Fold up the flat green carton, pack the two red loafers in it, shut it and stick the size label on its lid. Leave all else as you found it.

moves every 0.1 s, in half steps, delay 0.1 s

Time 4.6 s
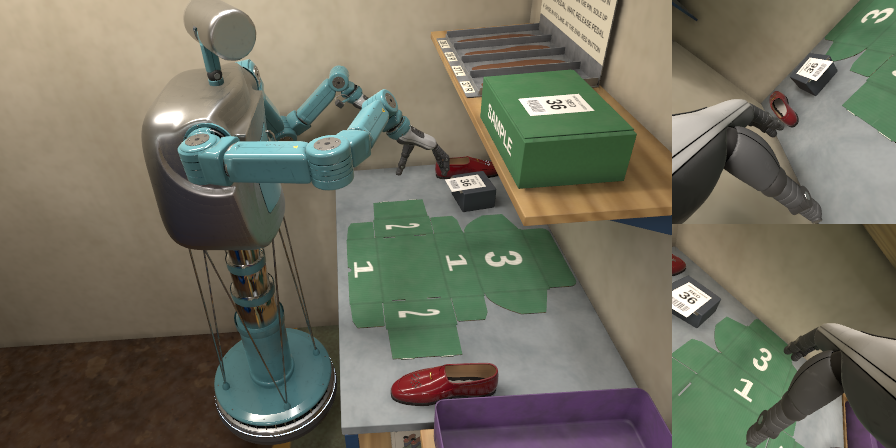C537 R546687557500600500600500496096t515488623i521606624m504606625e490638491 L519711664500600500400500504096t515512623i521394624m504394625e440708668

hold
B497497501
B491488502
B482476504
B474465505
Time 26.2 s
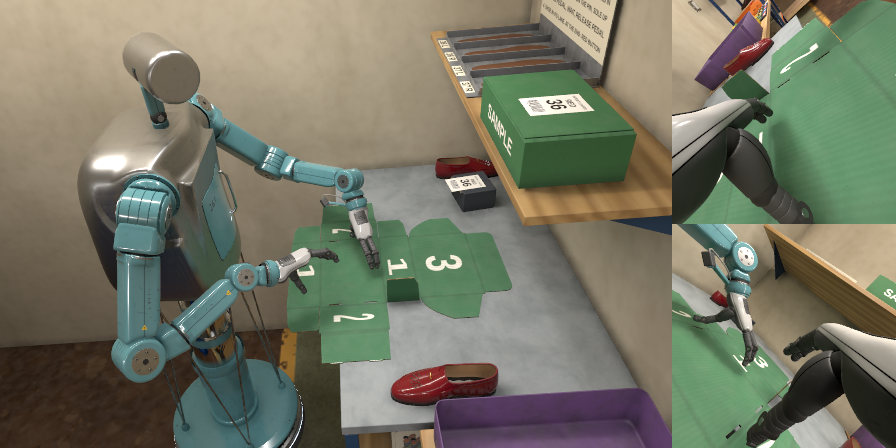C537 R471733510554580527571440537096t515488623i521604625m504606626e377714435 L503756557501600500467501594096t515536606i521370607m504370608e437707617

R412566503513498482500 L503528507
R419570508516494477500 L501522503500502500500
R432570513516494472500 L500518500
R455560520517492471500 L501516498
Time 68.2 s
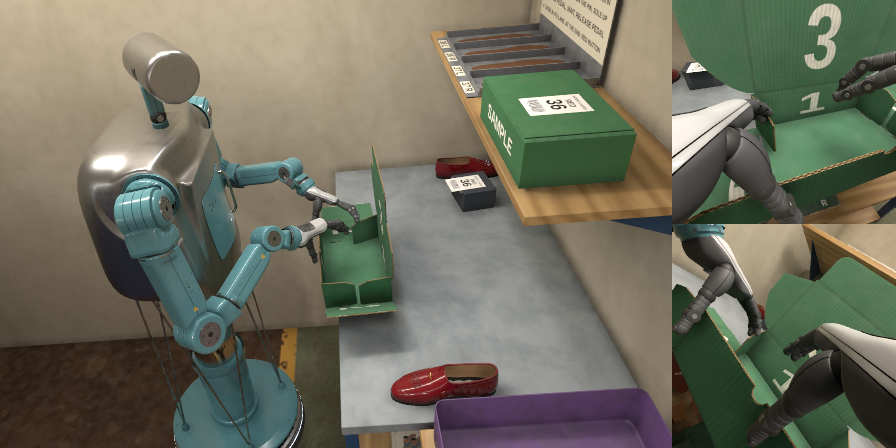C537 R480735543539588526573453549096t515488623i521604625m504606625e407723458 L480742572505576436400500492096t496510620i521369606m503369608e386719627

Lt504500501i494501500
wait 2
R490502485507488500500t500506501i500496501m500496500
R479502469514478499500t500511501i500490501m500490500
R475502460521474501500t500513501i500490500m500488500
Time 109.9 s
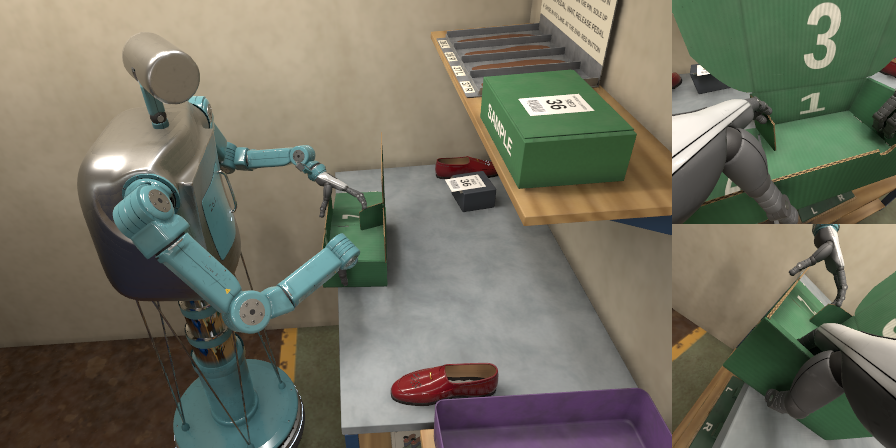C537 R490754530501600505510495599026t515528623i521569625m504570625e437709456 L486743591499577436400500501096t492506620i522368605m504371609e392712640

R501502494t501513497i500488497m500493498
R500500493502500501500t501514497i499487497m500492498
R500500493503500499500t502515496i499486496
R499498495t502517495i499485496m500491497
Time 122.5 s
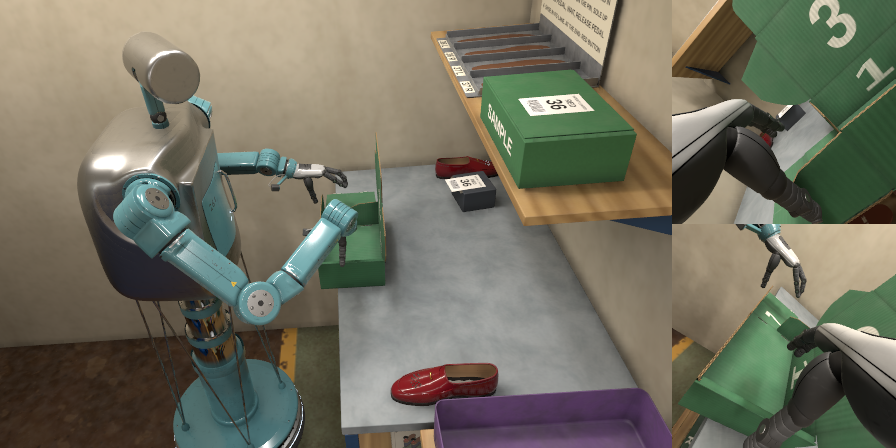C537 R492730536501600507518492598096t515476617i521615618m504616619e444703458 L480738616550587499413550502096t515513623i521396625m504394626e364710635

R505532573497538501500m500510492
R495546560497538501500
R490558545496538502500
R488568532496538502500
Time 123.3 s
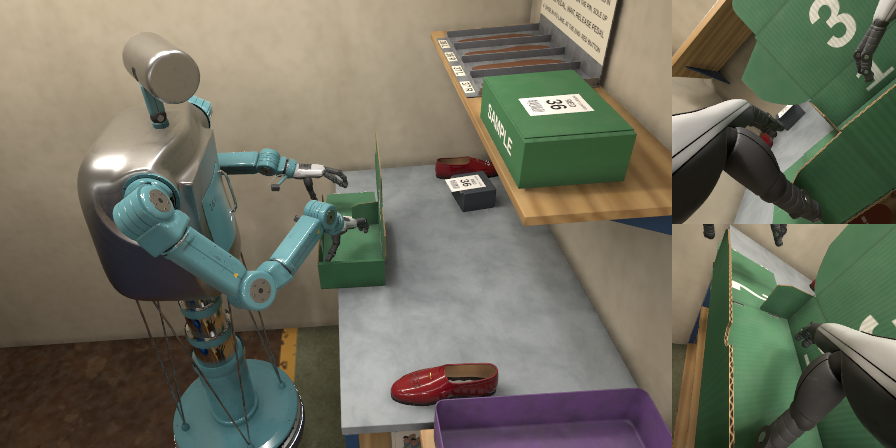C537 R491752556500600501568499574096t515464606i521629607m504630608e434713479 L480738616550587499413550502096t515512623i521396625m504394626e364710635

R499516502500506500500
R500502500
hold
hold
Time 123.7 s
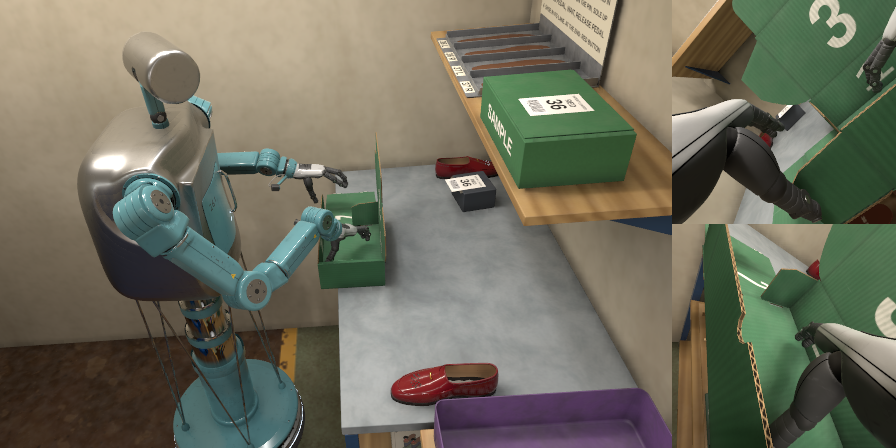C537 R491756557500600501571499570096t515464606i521629607m504630608e433714479 L480738616550587499413550502096t515512623i521396625m504394626e364710635

hold
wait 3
R501518498
R502536497 L498500499
R499538497 L499500497
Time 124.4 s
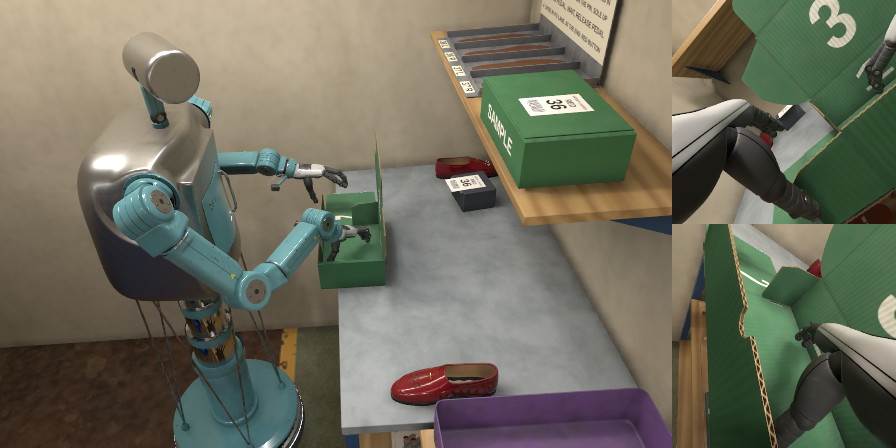C537 R491759556500600501571499570096t515464606i521629607m504630608e432714479 L480738616550587499413550502096t515512623i521396625m504394626e364710635

R500526500
R500522500
R500520500 L504502498
L528502496
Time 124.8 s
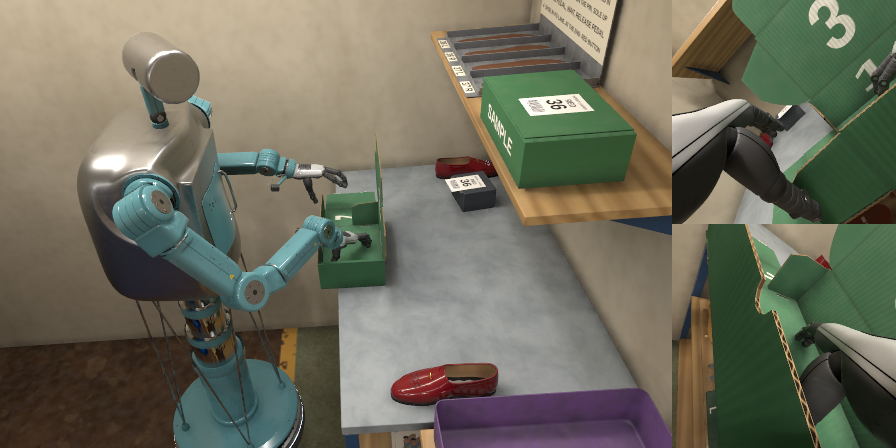C537 R491762556501600501571498570096t515463606i521629607m504631607e432715480 L479738615550587499413550502096t515512623i521396625m504394626e364710635

R499518497 L557500494
Rt501501501 L572498489
Rm501499502 L568498480
L560500466
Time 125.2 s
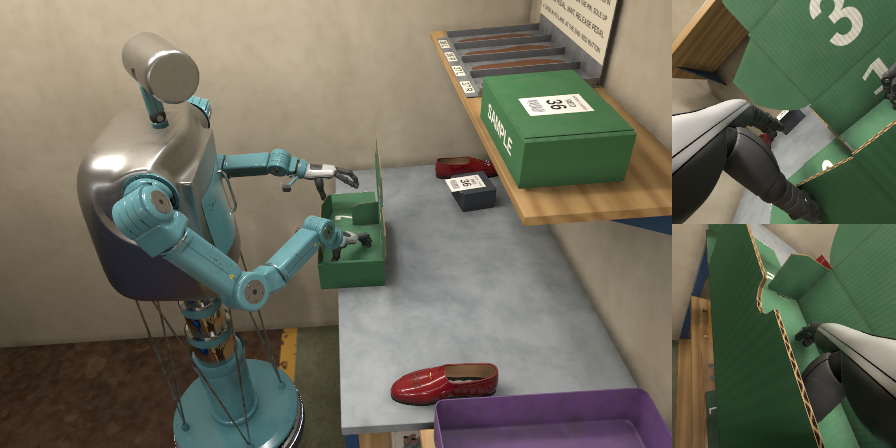C537 R491763557501600501571498570096t515463605i521629607m504632607e432715480 L492738613550587499413550502096t515513622i521396625m504394626e378715634

Rm501498503 L554500453
Rt501502502 L542500441
L529500436
Rm501497503 L510500432t501498501
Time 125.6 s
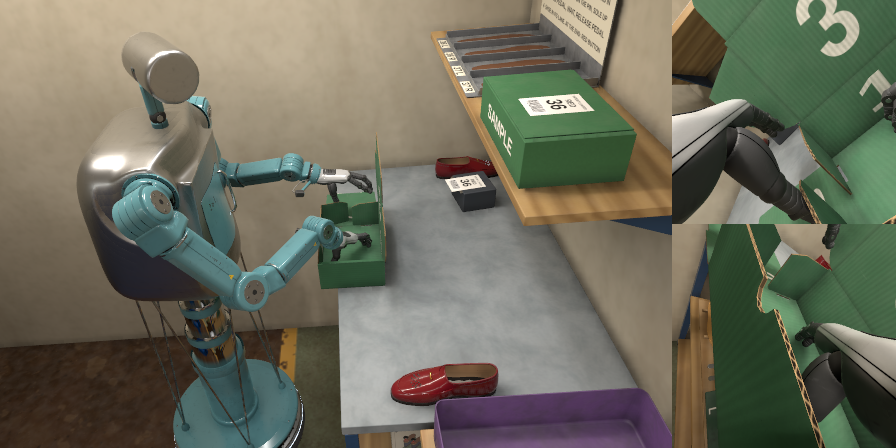C537 R491763556501600501571498570096t515463605i521629607m504631607e432715480 L500738601550587499413550502096t514513622i521396625m504394626e387721624

Rt501502503 L497500431
L481500435t502498500
L468502444
L462502454t502500499
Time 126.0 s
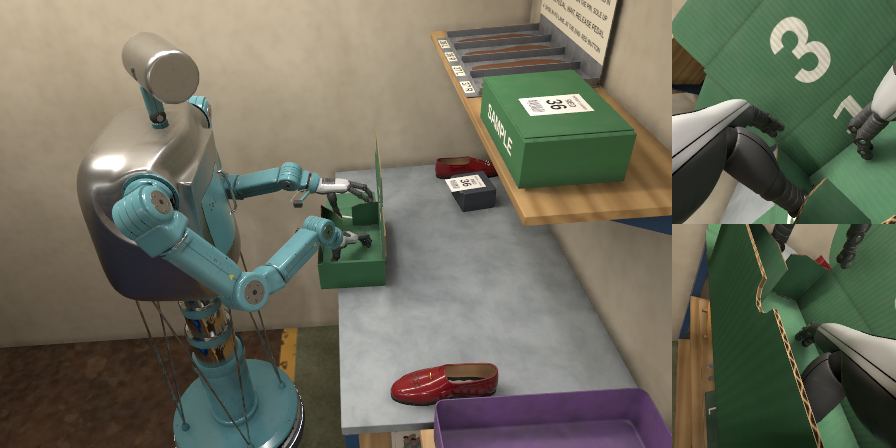C537 R491762556501600501571498570096t515463606i521629607m504631608e432715480 L498737589550587499413550502096t515510623i521396625m504394626e387724615

Rt501503503 L462502466t502499500
Rm501496503 L476502481t502498501
L491502495t501497501
hold
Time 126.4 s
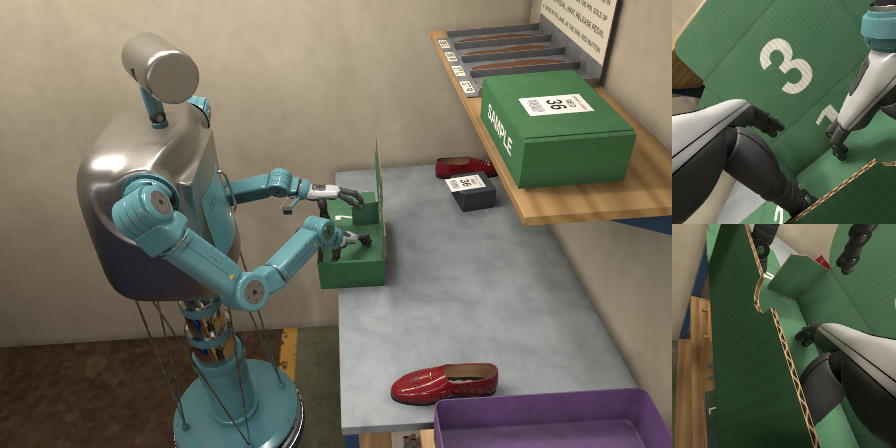C537 R491762556501600501571498570096t515463606i521629607m504632608e432715480 L491738583550587499413550502096t517508623i521396625m504394626e380725609

hold
Rm501495503
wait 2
Rt500504503 L505500503t499501500
L524500519
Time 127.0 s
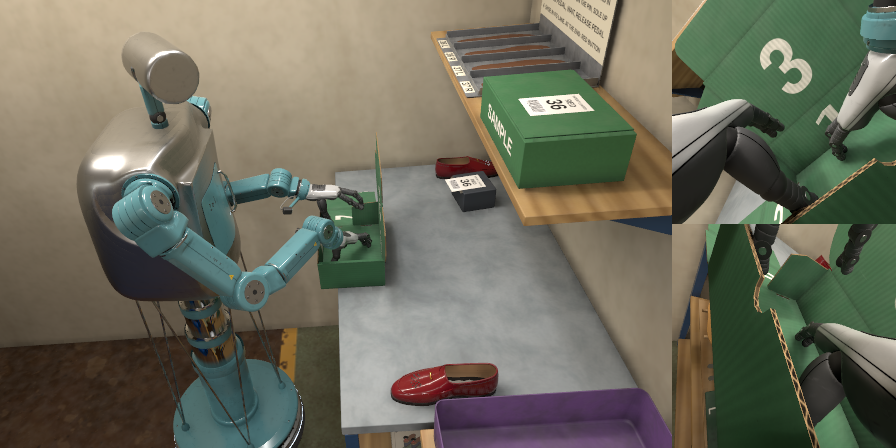C537 R491762556501600501571498570096t515463606i521629607m504631608e432715480 L491738583550587499413550502095t517505624i521396625m504394626e380725609

Rm501495504 L542500539
L549500559t499501499
Rm501494504 L540500573
Rt501504504 L522500585t499504500
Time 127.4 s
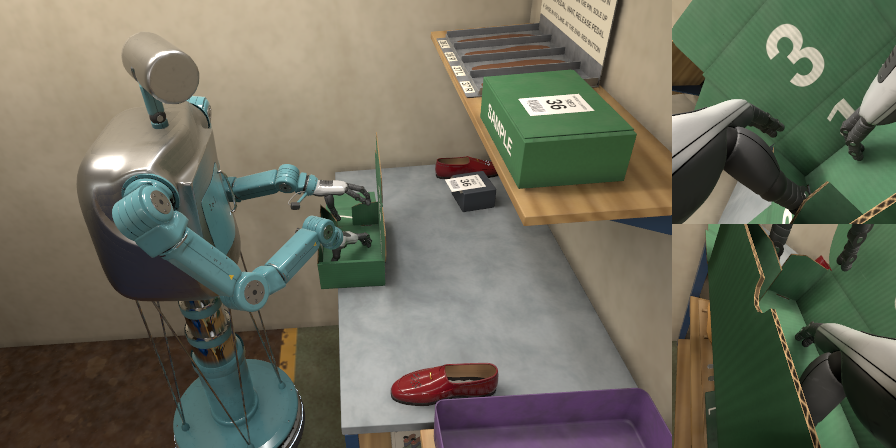C537 R491762556502600502571498570096t515463605i521629607m504631608e432715480 L498737590550587499413550502096t516506624i521396625m504394626e386724614

L505502585t499505500
L499502553t500504500e493480547
Le498492520
L501502503
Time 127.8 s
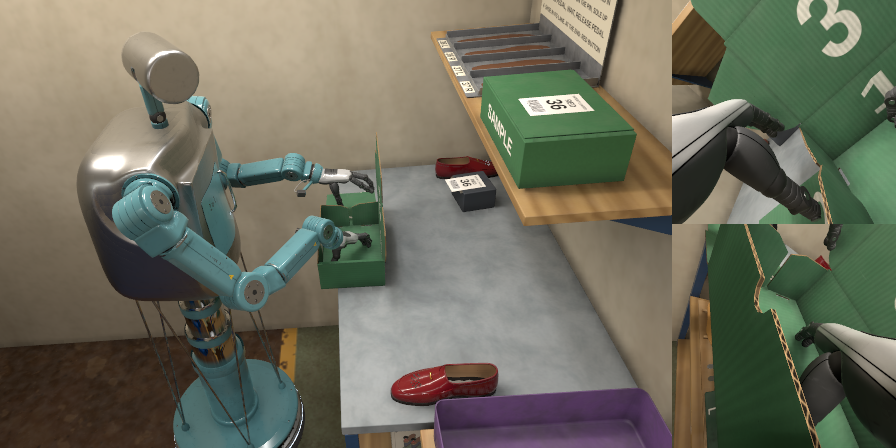C537 R491762557502600502571498570096t515463605i521629607m504631608e432715480 L500737605550587499413550502096t515511623i521396625m504394626e387719628

Rt501505504 Lt500501500
hold
Rt500505504m500493503
hold
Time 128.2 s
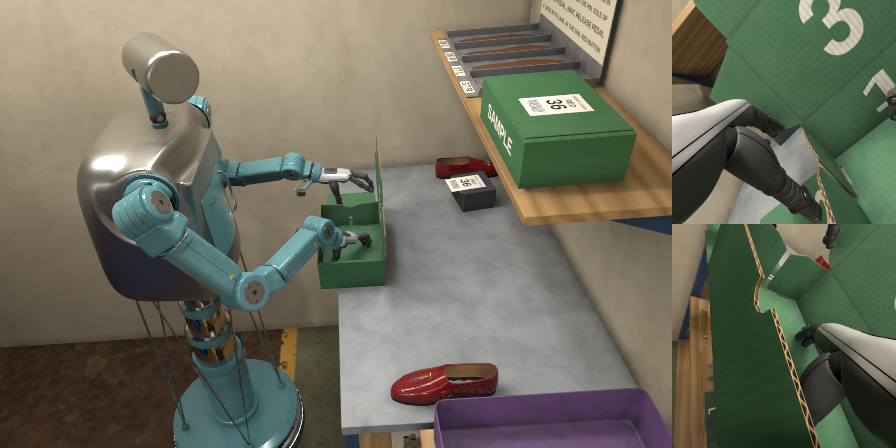C537 R491762556502600502571498570096t515463605i521629607m504631608e432715480 L500737606550587499413550502096t515512623i521396625m504394626e387719628

L503504499
Rm501493504
hold
hold
L499502518485496494500t500493502i500505501m500505500
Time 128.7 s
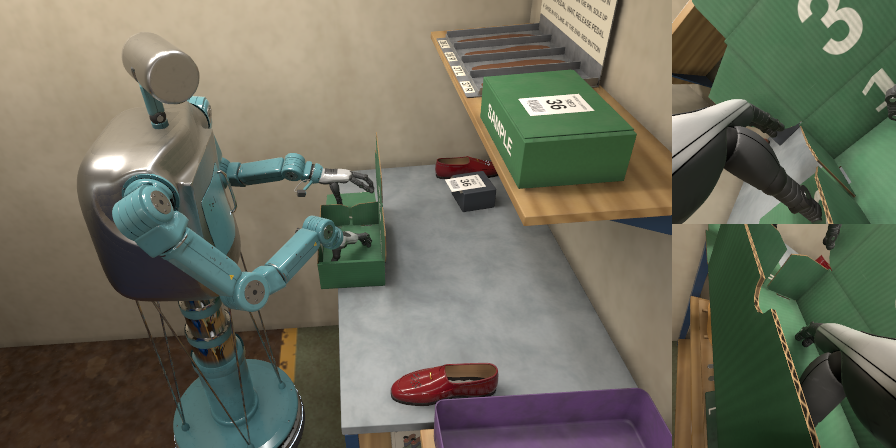C537 R491763557501600501571498570096t515463605i521629607m504631607e432715480 L501738605550587499413550502096t515512623i521396625m504394626e387719628

Rm501493505 L494502534471492490500t500487502i500511501m500510500
L487504541466490487500t500487501i500510500m500511500
Rm501492505 L483506541464490486500t500490500i500506499m500511500
L475510539464490486500i500506499m500510500
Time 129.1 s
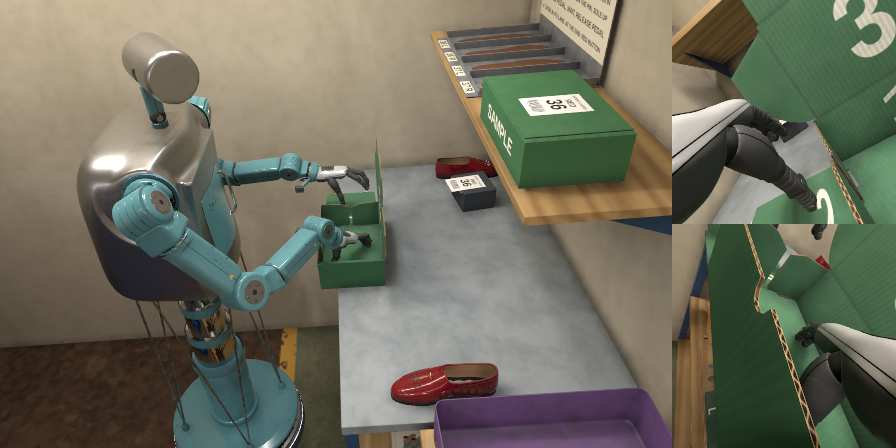C537 R491762557502600502571498570096t515463605i521629607m504631608e432715480 L499738611557581486418555487079t515501625i521408626m504405626e382718628

L469512540464490486500i500503500m500505500
L461516538466488487500t500498498i501503500m500504500
L453518535466488487500t500501500i500503500m500503500
L446522533466486487500t500489500i500511499m500507499
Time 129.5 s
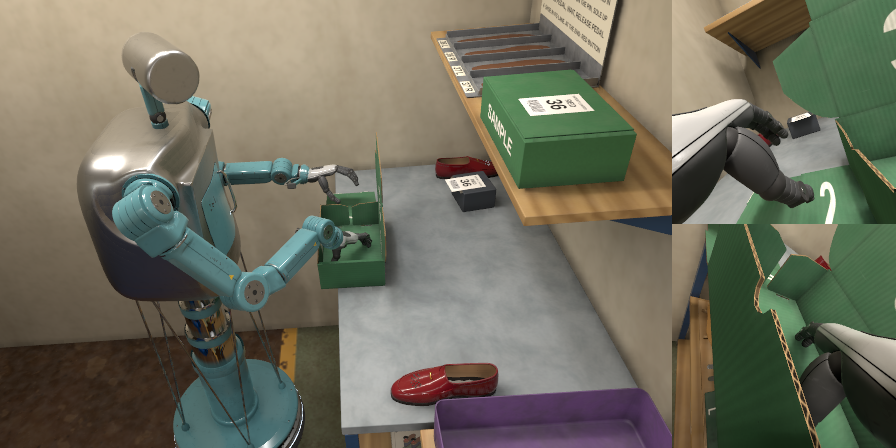C537 R491762557502600502571498570096t515463605i521629607m504631608e432715480 L492740619566569471425557466068t515495625i521412626m504413626e372716629

L442526531466486487500t500498500i500501500m500501500
L437532528466484487500t500491500i500503500m500502500
L435536524466484487500t500503499i500495500m500497500
L435540519468482488500
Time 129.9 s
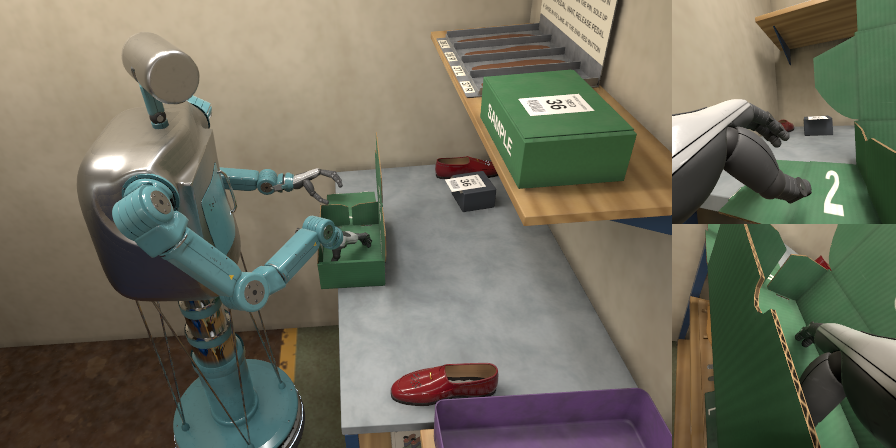C537 R491762557502600502571498570096t515463605i521629607m504631608e432715480 L479745624576554463435553445057t515489625i521417626m504416625e360713626

L440542515468482488500
Rm501492504 L445542509468482488500t500502500
L454544507469480489500
Rt501505505 L463544504470480487500
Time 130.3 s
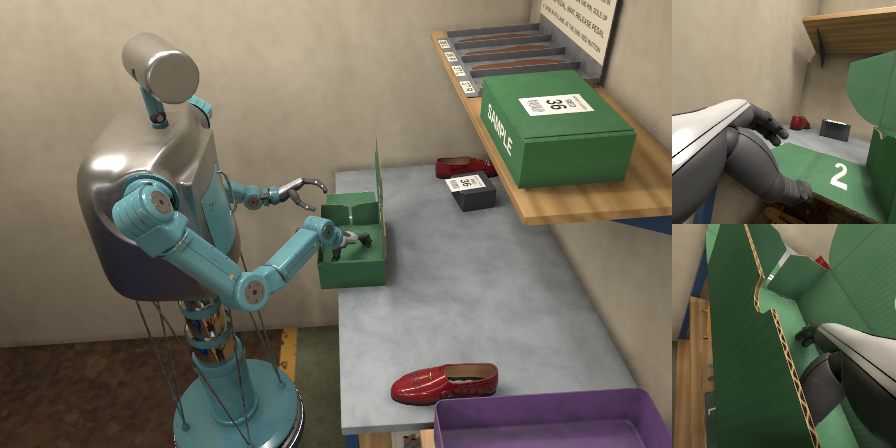C537 R491762557502600502571498570096t515463605i521629607m504631608e432715480 L467752627585538463448543426064t515493624i521414625m504414625e353712621

Rm501491505 L471542501470480487500
L482538499470480487500
L489536498470478487500
L498534496470478487500
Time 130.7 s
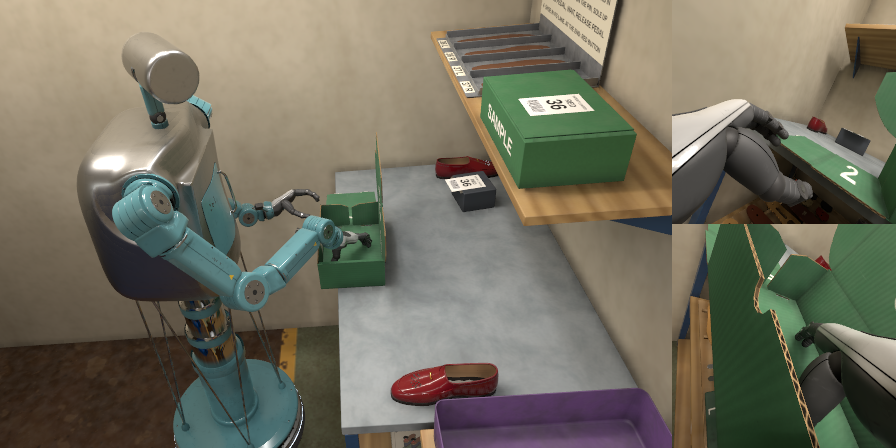C537 R491762557501600501571498570096t515463606i521629607m504631608e432715480 L461760628593522470464530412064t515493624i521414625m504414625e354715613

L502530497469478486500
L508526498469480486500
L513522498470480487500
Rt500506504 L518518497471480485500
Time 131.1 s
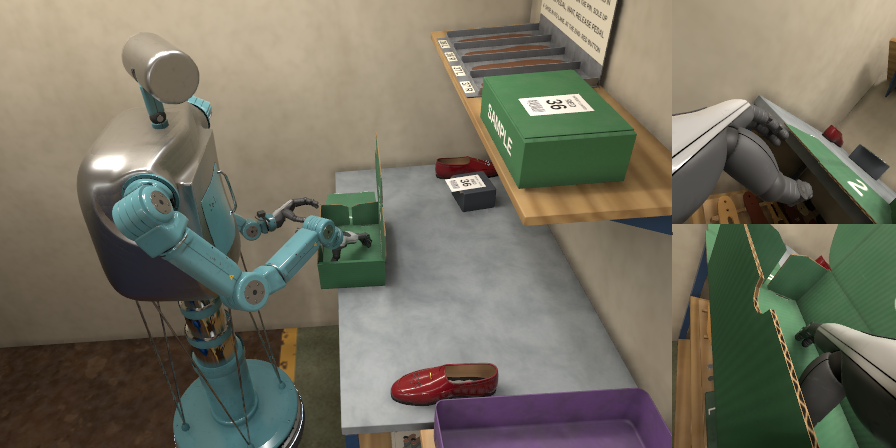C537 R491762557501600501571498570096t515463606i521629607m504631608e432715480 L462765628598506481481512403064t515493624i521414625m504414625e359719605

L520514498471480485500
L523512497470480487500
L522510499470480487500
L514506499482488491500
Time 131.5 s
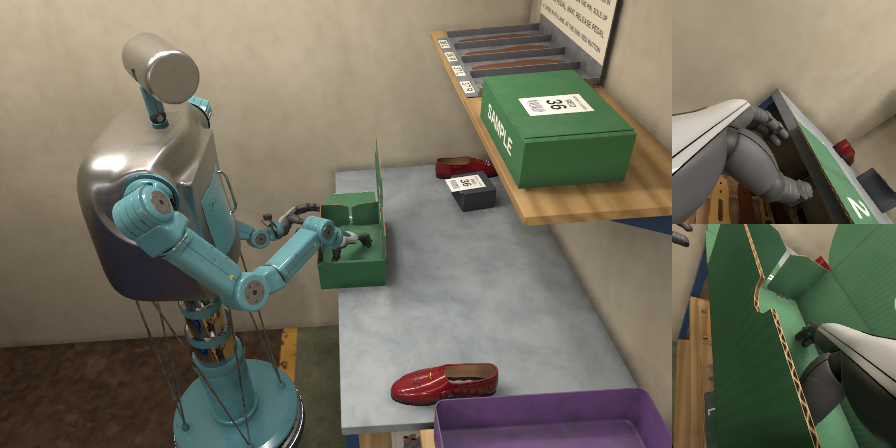C537 R491762557502600502571498570096t515463605i521629607m504631608e432715480 L466768628600494496495492400064t515493624i521414625m504414625e366723598

Rm501491504 L507502500
hold
hold
L528500500
L551496500
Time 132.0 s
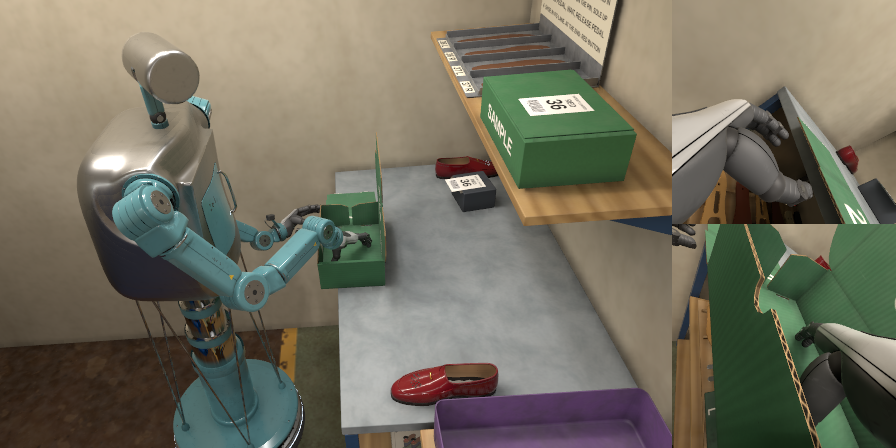C537 R491762557502600502571498570096t515463605i521629607m504631608e432715480 L467768628600491500498487401064t515493624i521414625m504414625e369724595

L553486501509498501500
L537476501521498501500
L522468499532500501500
L513462498537500501500
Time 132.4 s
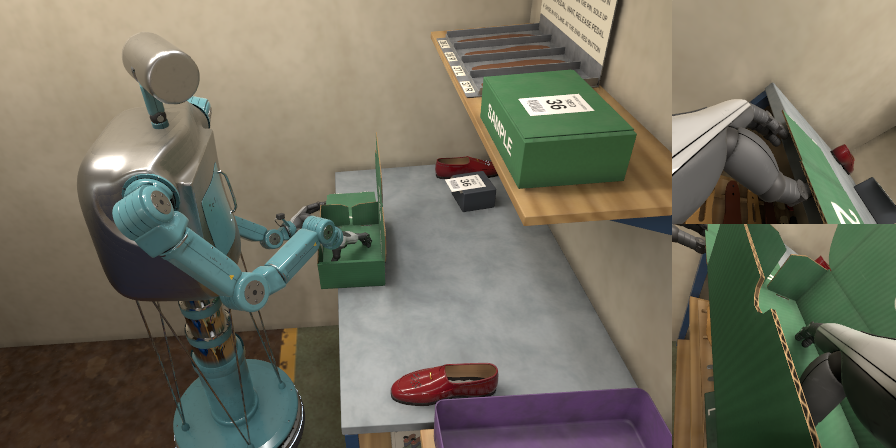C537 R491762557502600502571498570096t515463605i521629607m504630608e432715480 L477764628600491500499497400064t515493624i521414625m504414625e377725595

Rm501491505 L508460498538500499500
L508460498538500499500
L508464495538502499500
L507466492538500499500
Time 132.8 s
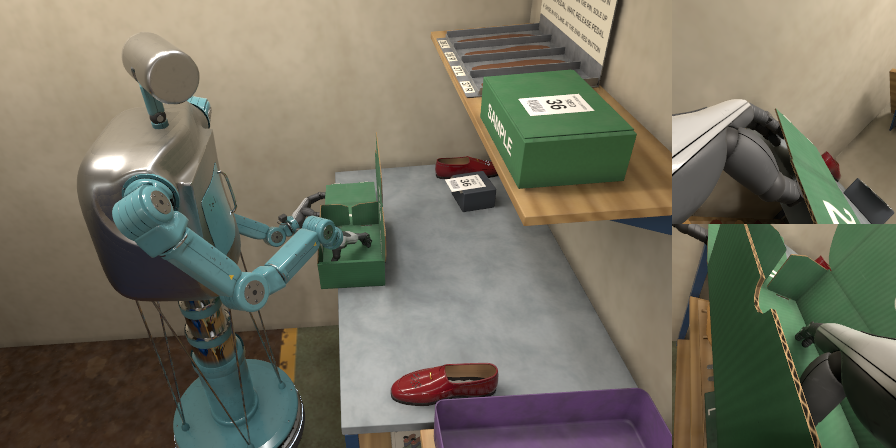C537 R491762557502600502571498570096t515463605i521629607m504630608e432715480 L478756627600492497499524403064t514493624i521414625m504414625e377725596

Rm501492505 L508468491538500499500i501500500
Rt501506505 L509470489538500499500
L507472488538500499500t502500500
L507474488538502499500
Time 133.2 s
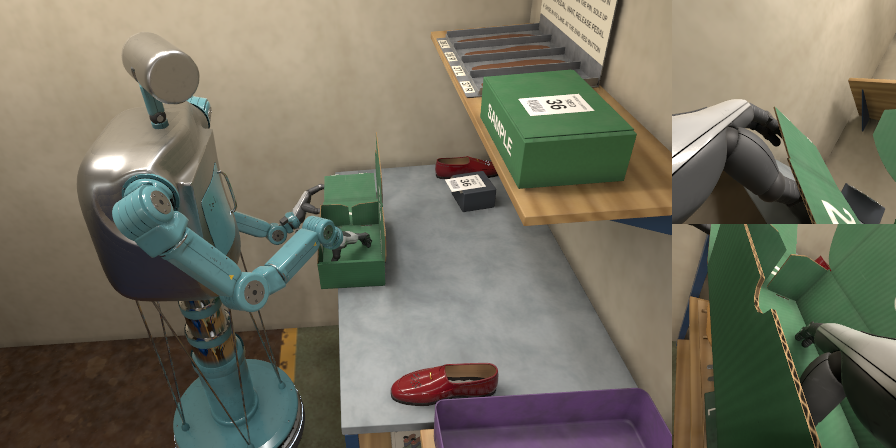C537 R491762557502600502571497570096t515463605i521629607m504630608e432715480 L479749625600492495499550413064t514493624i521413625m504414625e377725598

L506478485538502499500
L505482484539502497500
L505484484539504497500
L503484483539506497500t499500500i500501500
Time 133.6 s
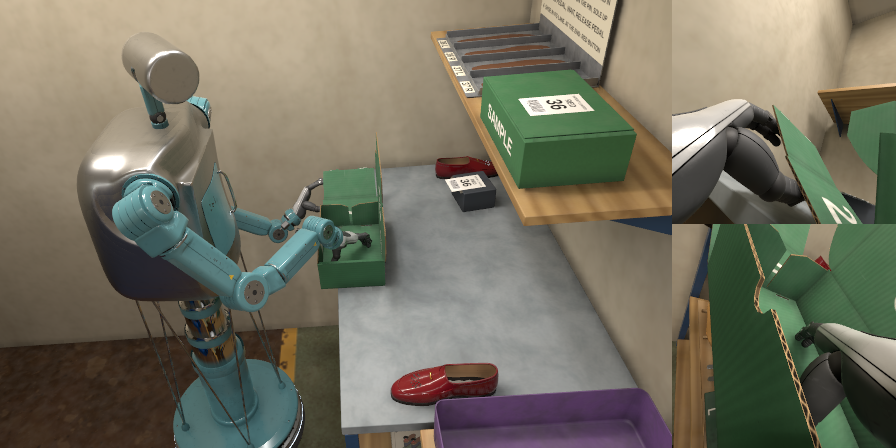C537 R491762557502600502571497570096t515463605i521629607m504630608e432715480 L480745622599493491499572430065t516493624i521413625m504414625e379725602

L503486483539504497500t499500500
L503486483537504496500e502496536
L503486483537504496500e501492545
Rm500492505 L502486485539506497500i500502500
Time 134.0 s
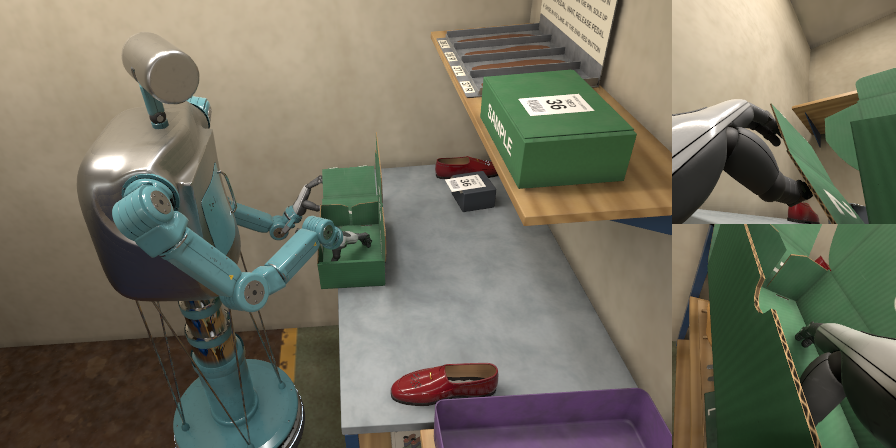C537 R491762557502600502571497570096t515463605i521629607m504630608e432715480 L480741618599494486499588452065t515493624i521413625m504414625e379725609

L502486485538506499500i500502501
L501488482538506499500
Rm501492504 L502490480538508499500
L503490483536510498500
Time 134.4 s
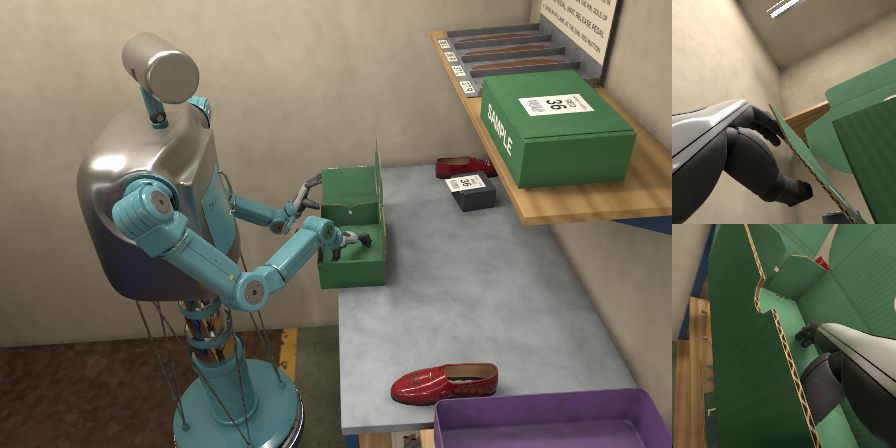C537 R491762557502600502571497570096t515463605i521629607m504630609e432715480 L480738614598497481499598478064t515493624i521414626m504414625e378723615

L503492483535512500500i501501500
L503494483537514501500
L502494480537514501500i501501499
Rm501493504 L502494480537514501500
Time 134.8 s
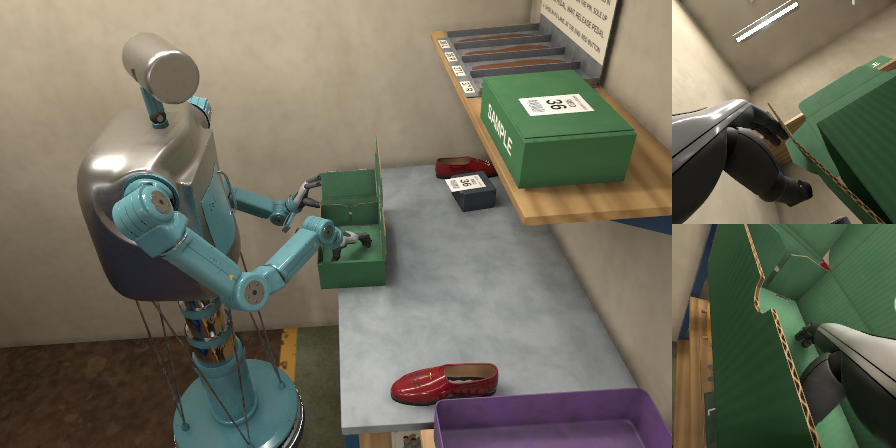C537 R491762557502600502571497570096t515463605i521629607m504630608e432715480 L481737611597502474498600501064t515493624i521414626m504414625e378721621

L502494480535514500500
L503494483534516502500
L503496483535516504500
L503496483534518506500i500499500
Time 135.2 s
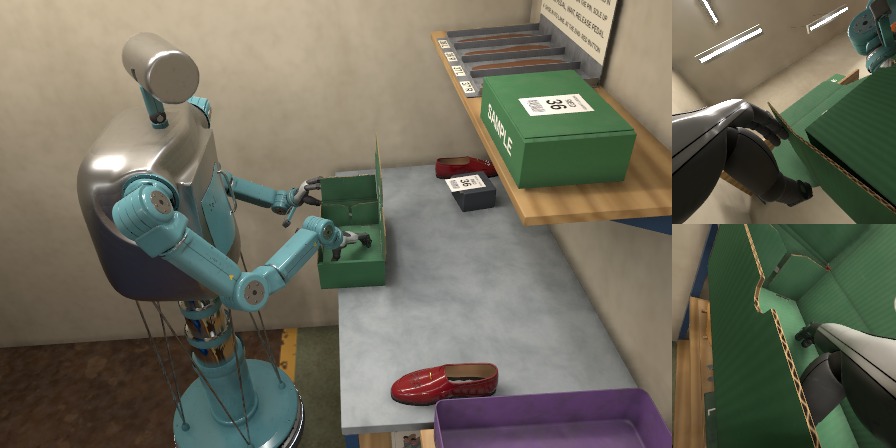C537 R491762557502600502571497570096t515463605i521629607m504630608e432715480 L481736606593510466499596527064t515493624i521415625m504414625e378718629

Rt501507505 L505498484532520509500
L505498484530520513500
Rm501493503 L505498484530520513500
L506498482530522513500
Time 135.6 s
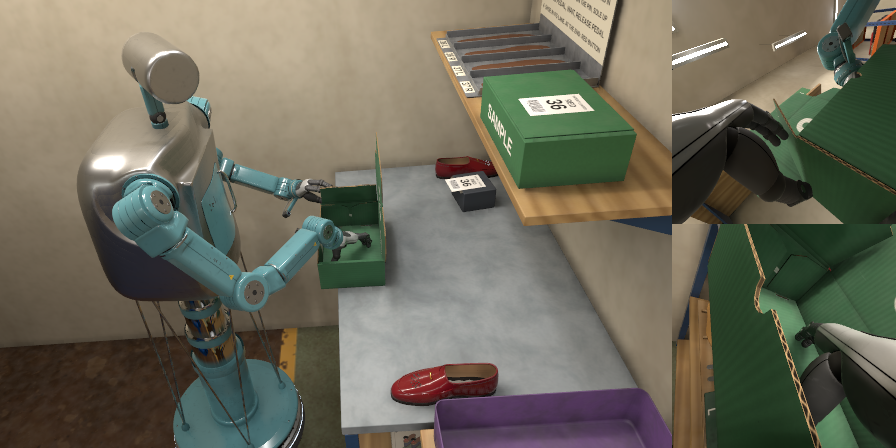C537 R491762557502600502571497570096t515463605i521629607m504630608e432715480 L481736603587525458499588548064t515493624i520415625m504414625e379712639

Rt501506505 L507498481531522514500i502498501
L506500482531520514500i502497501
L506502482530520516500
Rm501493504 L506502485528518519500i502499500
